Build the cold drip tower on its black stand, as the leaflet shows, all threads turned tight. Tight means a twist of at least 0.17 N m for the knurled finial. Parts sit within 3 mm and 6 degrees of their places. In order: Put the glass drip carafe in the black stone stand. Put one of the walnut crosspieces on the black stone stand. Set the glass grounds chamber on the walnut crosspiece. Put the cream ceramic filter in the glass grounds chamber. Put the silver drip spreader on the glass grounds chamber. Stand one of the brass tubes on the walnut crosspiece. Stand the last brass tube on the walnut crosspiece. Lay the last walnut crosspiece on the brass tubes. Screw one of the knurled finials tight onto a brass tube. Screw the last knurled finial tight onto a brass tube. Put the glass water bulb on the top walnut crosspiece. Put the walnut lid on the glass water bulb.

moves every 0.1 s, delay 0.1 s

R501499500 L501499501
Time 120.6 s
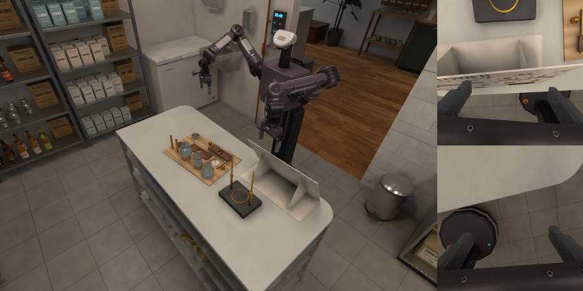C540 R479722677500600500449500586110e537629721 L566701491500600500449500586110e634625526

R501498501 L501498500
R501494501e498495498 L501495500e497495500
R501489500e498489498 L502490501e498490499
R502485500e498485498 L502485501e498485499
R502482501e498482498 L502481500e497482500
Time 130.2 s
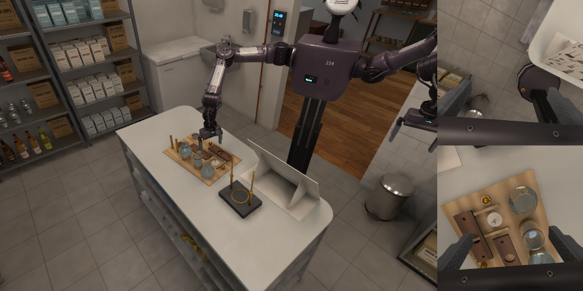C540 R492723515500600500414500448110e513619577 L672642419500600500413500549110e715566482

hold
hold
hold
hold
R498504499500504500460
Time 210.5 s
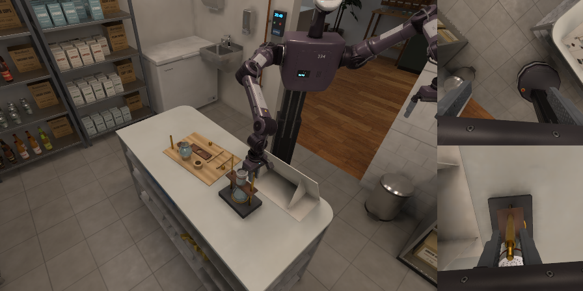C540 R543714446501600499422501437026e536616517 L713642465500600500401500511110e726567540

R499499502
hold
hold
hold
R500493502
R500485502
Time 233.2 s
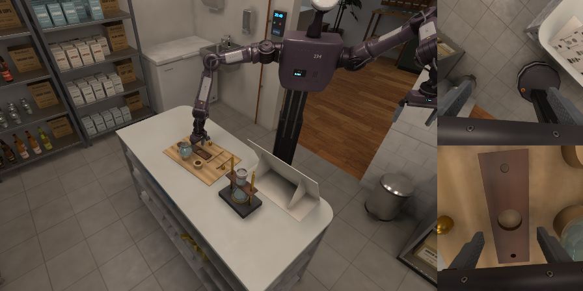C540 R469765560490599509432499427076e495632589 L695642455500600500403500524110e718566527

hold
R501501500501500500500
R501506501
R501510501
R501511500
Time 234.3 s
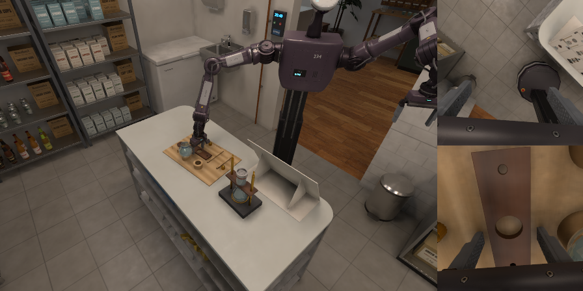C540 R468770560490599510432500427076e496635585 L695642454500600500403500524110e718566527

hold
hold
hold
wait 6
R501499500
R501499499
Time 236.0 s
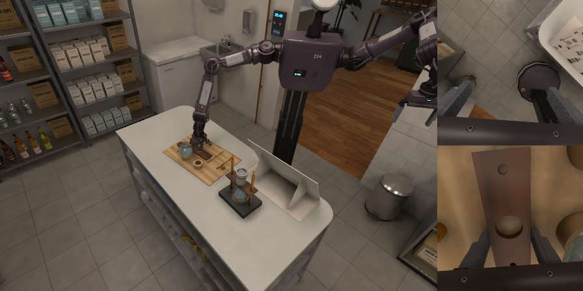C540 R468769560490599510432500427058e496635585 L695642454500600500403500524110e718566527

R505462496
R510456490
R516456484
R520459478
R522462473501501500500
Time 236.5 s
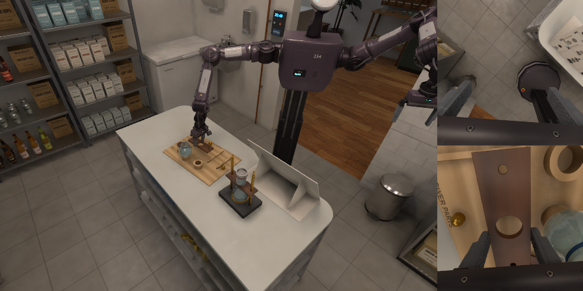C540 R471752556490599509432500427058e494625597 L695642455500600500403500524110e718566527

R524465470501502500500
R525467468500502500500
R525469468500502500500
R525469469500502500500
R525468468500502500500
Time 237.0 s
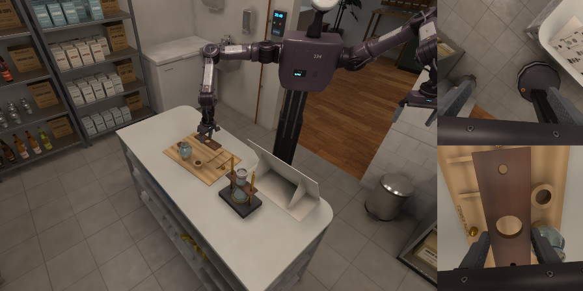C540 R485730538490599510429500429058e494622594 L695642454500600500403500524110e718566527

R524467468500502500500e500496471
R522466469500502500500e501494471
R521465468500502500500e502491470
R519465469500502500500e504484467 Le498501497
R518464469500502500500e507475465
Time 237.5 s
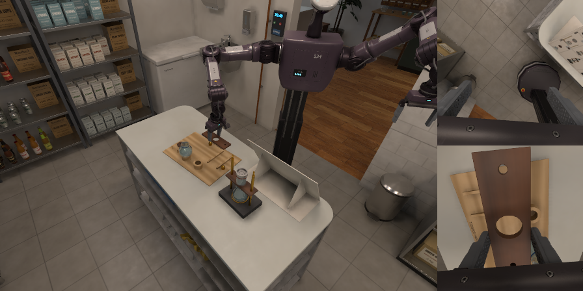C540 R498712520490599511427500432058e494620582 L695642454500600500403500524110e718566527

R518463469500502500500e510470464
R518464469500502500500e514467463
R517466468500502500500e518468463
R518468466500502500500e522471462
R520472463e527472460
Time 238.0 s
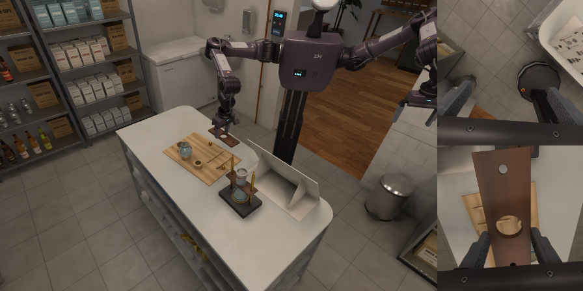C540 R507692502491599511424500435058e500603564 L695642454500600500403500524110e718566527

R521476461500501500500e533472459
R522483459500502500500e537479459
R523491458e540490457
R524501459e539503458
R523510461499500500500e538514460
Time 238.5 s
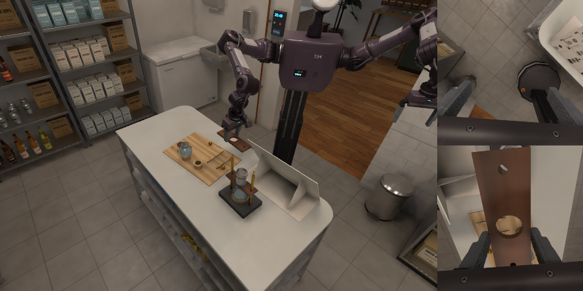C540 R519681479491599512422501437058e519591542 L695642454500600500403500524110e718566527

R518518469
R513524478
R507528489
R502527497
R500519501
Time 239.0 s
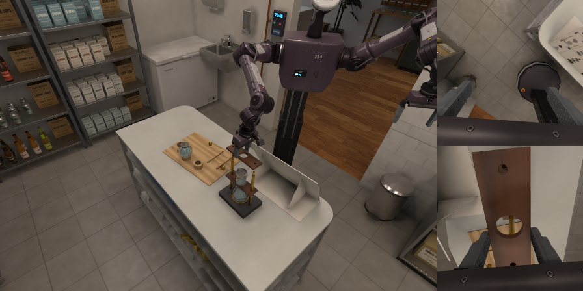C540 R529692463491599512422500437058e533600527 L696643454500600500403500524110e718566527

R500511502
R500505502
R500502502
hold
hold
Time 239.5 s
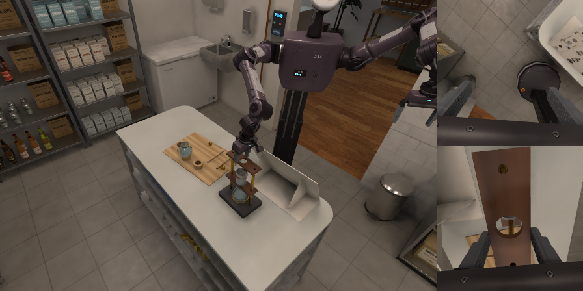C540 R529699463491599511422500437058e533604526 L695642454500600500403500524110e718566527

R499499503
hold
hold
R499501503
R498504504500501499500
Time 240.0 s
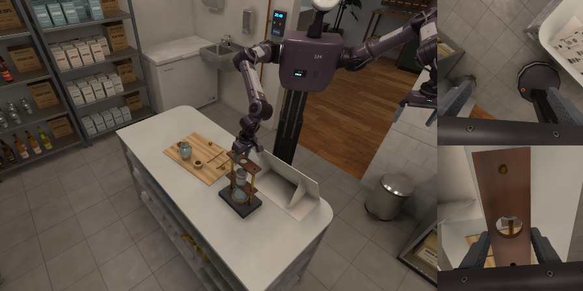C540 R529699463491599511422500437058e533604526 L695642454500600500403500524110e718566527

R499507504
R499508503
R499510503
R500511502
R500507502
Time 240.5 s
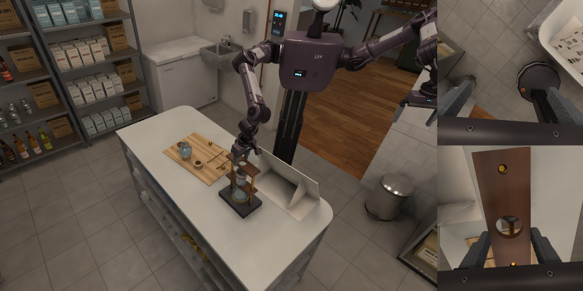C540 R528704463492599512422501438058e533606526 L695642454500600500403500524110e718566527

R500502502
R500500503
R500500504
R499499503
R498499502
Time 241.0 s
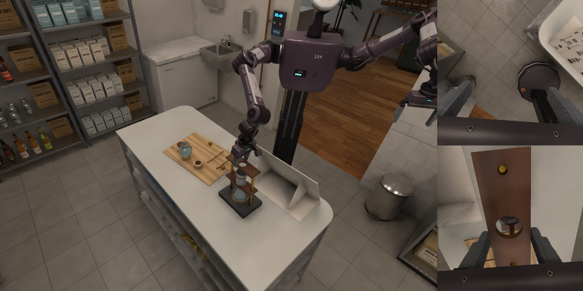C540 R529705463492599511422501438058e533608526 L695642454500600500403500524110e718566527

R499501502
R500503502
R500505502
R499504502
R499502502
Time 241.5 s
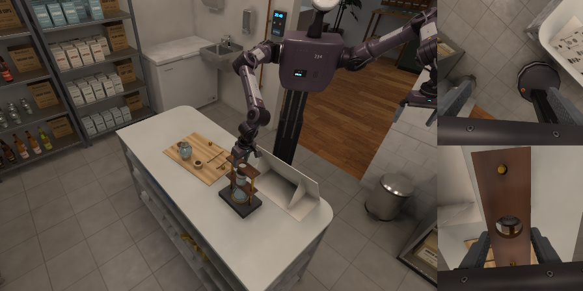C540 R529707463492599512422501438058e533609525 L695642454500600500403500524110e718566527

hold
hold
hold
R500500502500500500514
hold
hold
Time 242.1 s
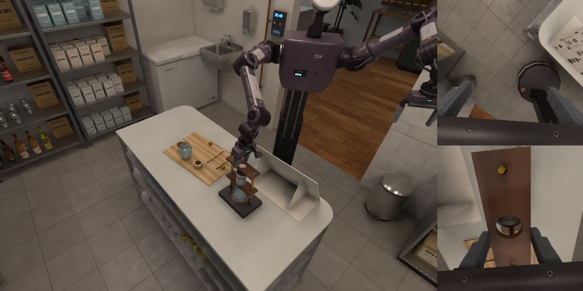C540 R529707463491599512422501438058e534609525 L695642454500600500403500524110e718566527

hold
hold
hold
hold
hold
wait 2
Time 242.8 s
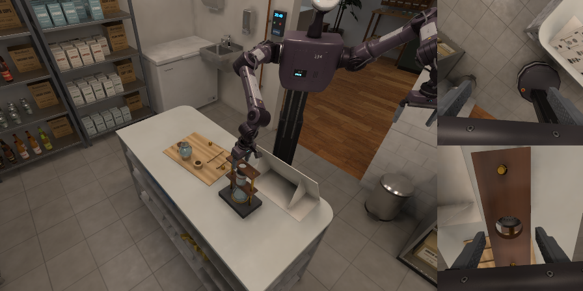C540 R529707463492599512422501438072e534609525 L695642454500600500403500524110e718566527

hold
R499500503
R498500504
hold
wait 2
R500494502
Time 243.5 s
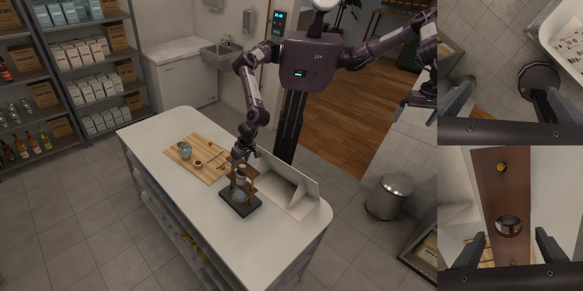C540 R528707464492599512422501438072e533609526 L695642454500600500403500524110e718566527

R500487503
R498482507
R495480513499500500470
R492480523
R489482533500499499500
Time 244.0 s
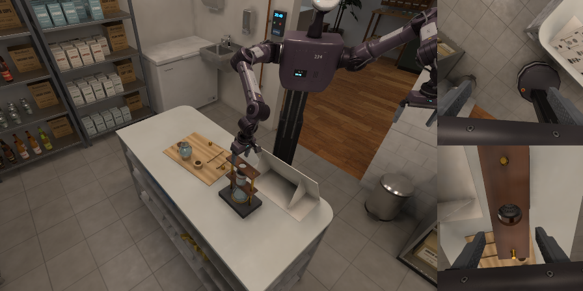C540 R527700466491599511422500438072e529604529 L696643454500600500403500524110e718566527

R486488541499495498500
R485495545497493497500
R486505544497492496500e468498540
R487516540497492497500
R489526536497492497500e476517533
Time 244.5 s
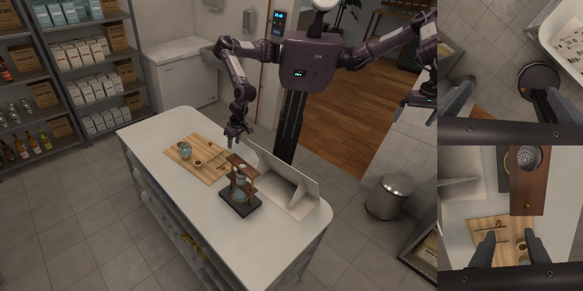C540 R521695485494600507427500432042e509598550 L695642454500600500403500524110e718566527

R491534532497492497500e478528531
R491539529497492497500e483530527
R492541527497493497500e487529524
R493543525498495498500e492525516
R493544523e495526509
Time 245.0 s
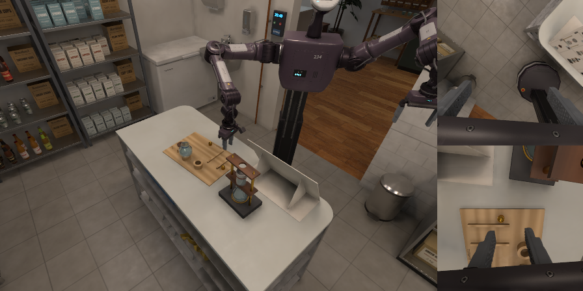C540 R515715504500600500439500420042e498611568 L695642454500600500403500524110e718566527

R494545520e499524504
R495546519e500523503
R496546517
R496546516
R497543512
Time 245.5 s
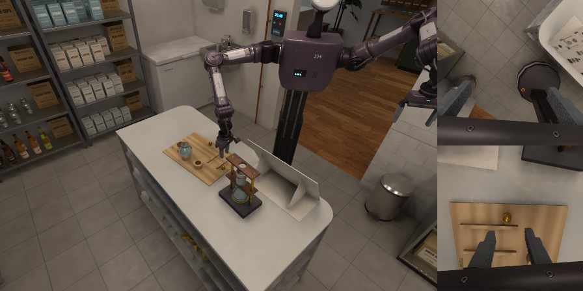C540 R511742515500600500441500419042e497624571 L695642454500600500403500524110e718567527

R498539509
R500527505
R501516502
R501507500
hold
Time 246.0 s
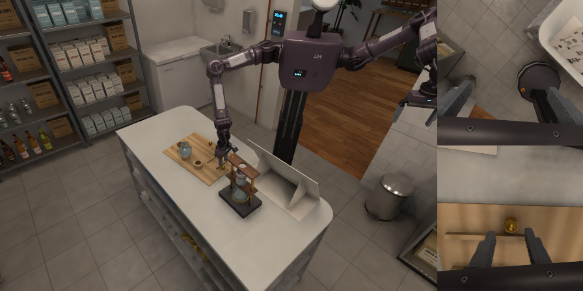C540 R510760519500600500441500419042e500633566 L695642454500600500403500524110e718566527

hold
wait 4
R501499500
hold
hold
hold
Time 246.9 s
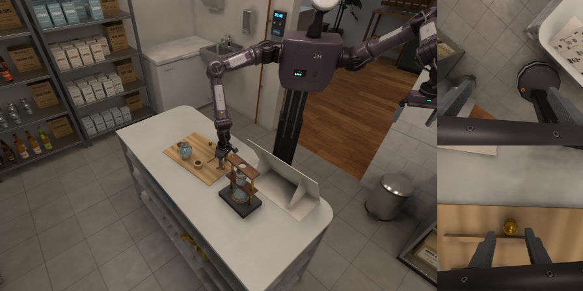C540 R510761518500600500441500419042e500633566 L695642454500600500403500524110e718566527

R500504501
R499510501
R500515501
R500516501
R500515501
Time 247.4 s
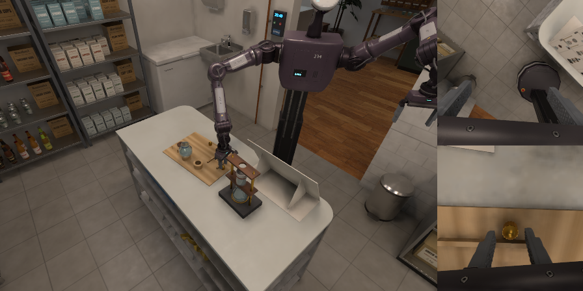C540 R510766518500600500441500419042e501636564 L695642454500600500403500524110e718566527

R500511501
R501505501
hold
hold
R500499501500500500470
hold
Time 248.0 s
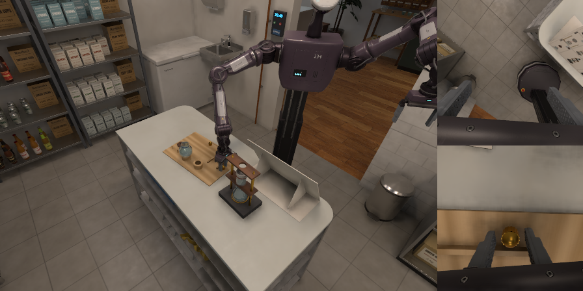C540 R510770518500600500441500419042e503639562 L695642454500600500403500524110e718566527

hold
hold
hold
hold
hold
hold
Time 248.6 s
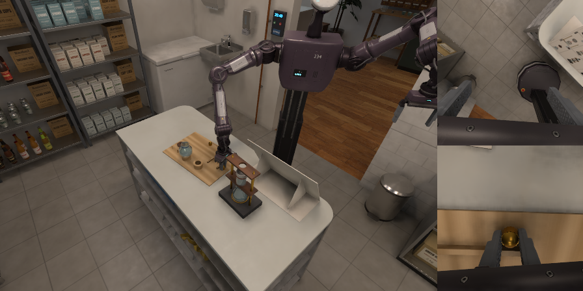C540 R510770518500600500441500419023e503639562 L695642454500600500403500524110e718566527

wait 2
R501494501
R501486501500499500500
R500473500500495500500
R500461500500490500500
R501453499500487500500
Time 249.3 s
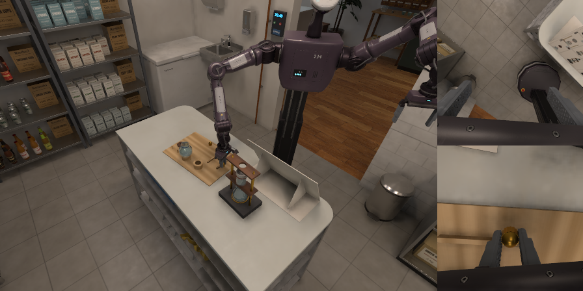C540 R510761518500600500446500416023e501635565 L695642454500600500403500524110e718566527

R501450498500485500500
R501450495500483500500
R502450493501483500500
R503450491501483500500
R504451488500484500500
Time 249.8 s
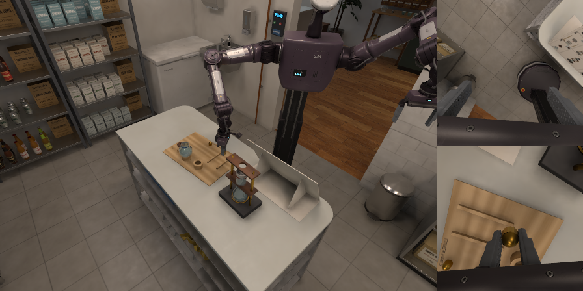C540 R510734515500600500473500404023e496623575 L695642454500600500403500524110e718566527

R505452486500484500500
R506453483501483500500e502484490
R507454480501483500500e504481483
R509455478500484500500e506482480
R511457476500484500500e507482479
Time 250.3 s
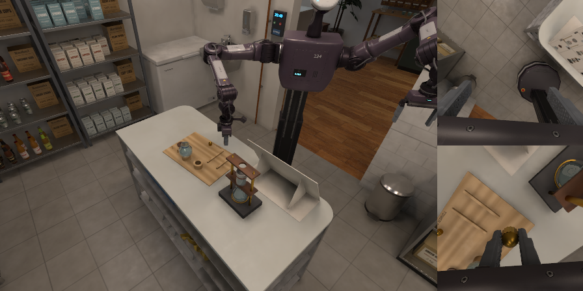C540 R513708505501600500505500400023e496614574 L695642454500600500403500524110e718566527

R512458474500484500500e511475474
R512459472500484501500e515471471
R514462471500483501500e519470469
R516466468500483500500e523471467
R517468465500484500500
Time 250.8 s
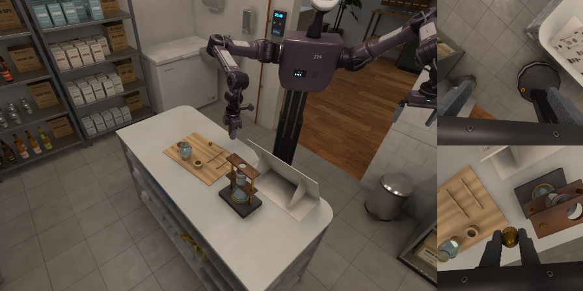C540 R520686489500600500537500407023e502600561 L695642454500600500403500524110e718567527

R519474462500484500500e531480462
R521482459500484500500e537483460
R521490458499484500500e539491459
R522500458499483500500
R522511459499483500500
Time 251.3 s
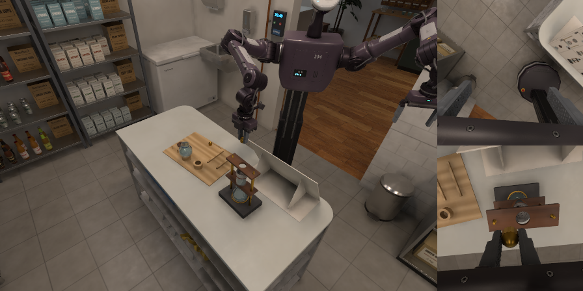C540 R531676466500600500564500423023e520590542 L695642454500600500403500524110e718566527

R521519462500484500500
R518528468500484500500
R515534474499484500500
R509535484499487500500
R503531493499490500500e518533487
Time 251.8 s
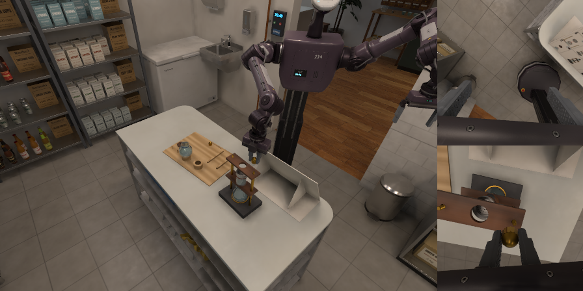C540 R542690447500600501585500447023e542600523 L696643454500600500403500524110e718566527

R500521500499494500500
R498512504
R498505504
R499502504
hold
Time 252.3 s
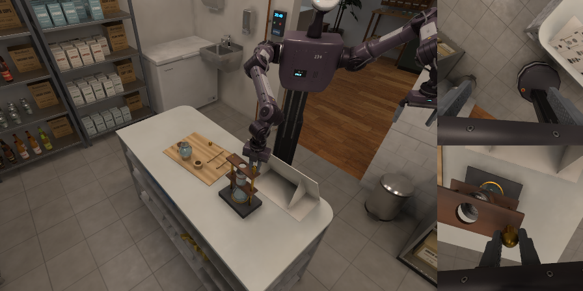C540 R543698445501600500588500453023e545609520 L695642454500600500403500524110e719566527

R500500503
hold
hold
hold
hold
R499499505
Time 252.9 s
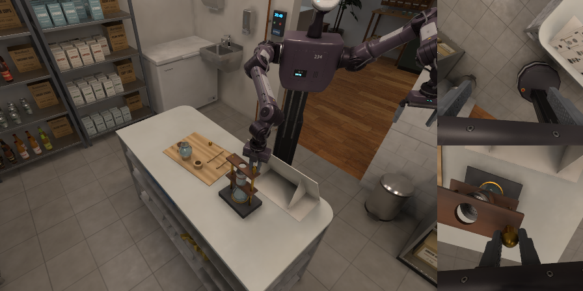C540 R543699445500600500588500453023e546609520 L695642454500600500403500524110e718566527

R499499506
hold
hold
hold
R499503504
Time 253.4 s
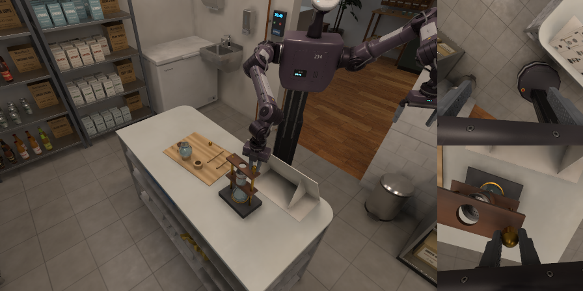C540 R543699446500600500588500453023e544609520 L695642454500600500403500524110e718566527

R499506504
R499508504
R500508503
R500510503
R500512503
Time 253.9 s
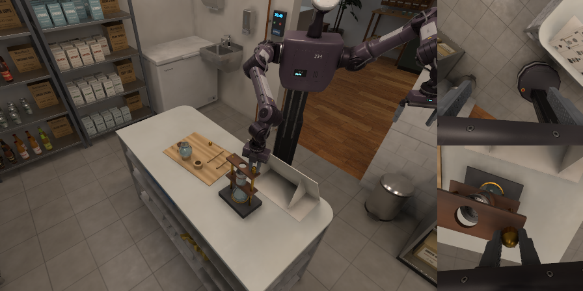C540 R543701446500600500588500453023e544610520 L696642455500600500403500524110e718566527

R500513503
hold
hold
hold
hold
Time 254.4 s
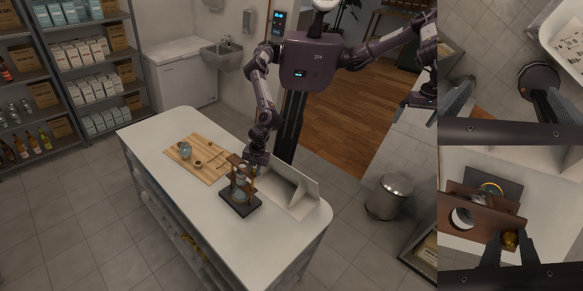C540 R543704446500600501588500453023e545612520 L695643453500600500403500524110e718567527

hold
R500498505
R500497505
hold
hold
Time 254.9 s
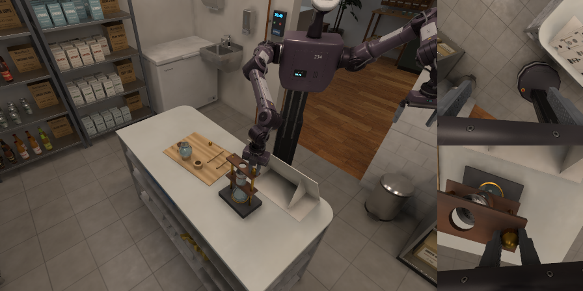C540 R543704446500600500588500453023e544612520 L695642454500600500403500524110e719566527

hold
R501498505500521500500
R501499505500543500500
R500500505501549500500
R500500505501550500500
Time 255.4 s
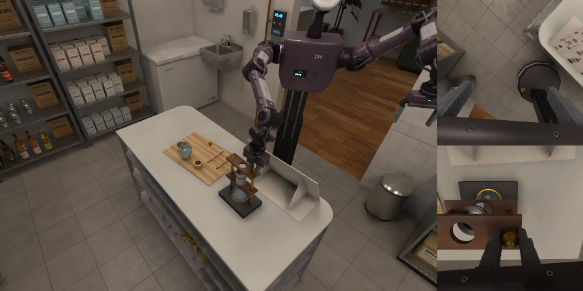C540 R543704446500600500562500421023e544613520 L695642454500600500403500524110e719566527

R500500505500550500500
R500500505500550500500e507506498
R500500505500550500500e508503498
R500499505500549500500e507503497
R500499505500549499500e507504499
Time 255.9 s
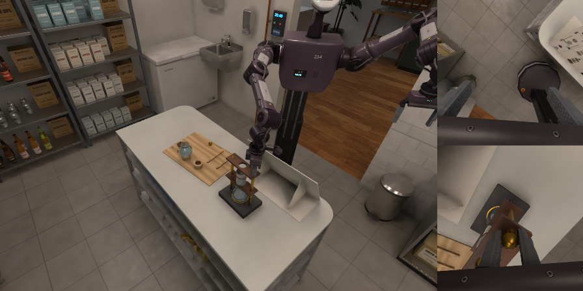C540 R543704446500600500470500404023e546617520 L695642454500600500403500524110e718567527

R500499505500550500500e507504498
R500499505500550500500e506504498
R500499505500550500500e507503498
R500499505500550500500e508503498
R500499505500550500500e507503498
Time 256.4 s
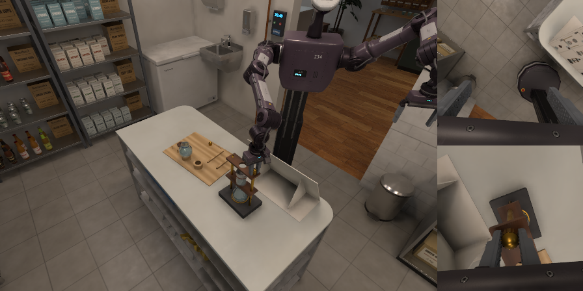C540 R543704446500600500405500470023e545617520 L695642454500600500403500524110e718566527

R500499505500550500500e506503498
R500499506500549499500e505505498
R500499506500549499500e505505498
R500499506500547500510e507506498
R500499505500529500500
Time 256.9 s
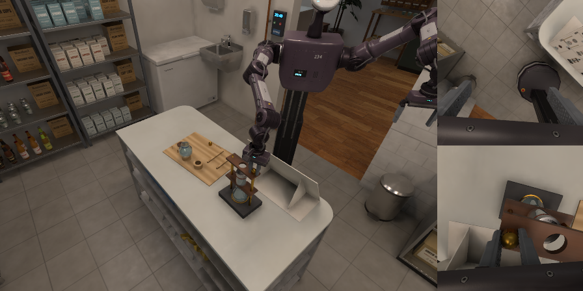C540 R543704446500600500420500560023e545617520 L695642454500600500403500524110e719566527

hold
R500499505500501500500
R499500505500496500500
R499500504500478500500
R499499504500459500500
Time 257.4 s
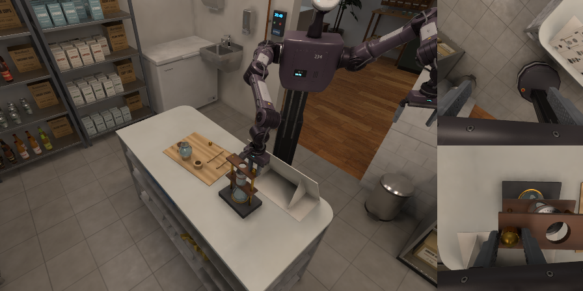C540 R543704446500600500426500567033e545618520 L696642454500600500403500524110e718566527

R500499504500451500500
R500499504500449500500
R500499504500449500500e504491499
R500500504500449500500e505495499
R499499504500450500500e504501498
